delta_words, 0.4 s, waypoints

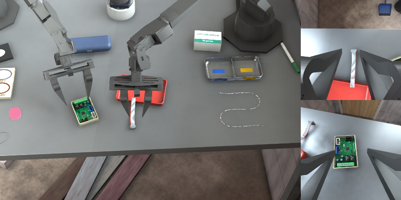R -212 1183 889, 23 74 -63, -93 -2 -36, 66. L -31 1163 824, -1 90 -44, -100 -1 1, 36. Camera 1232, 1 80 60, 100 -1 0

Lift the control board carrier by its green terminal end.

L left 4 down 15 near 2 tipaway 5 ccw 3
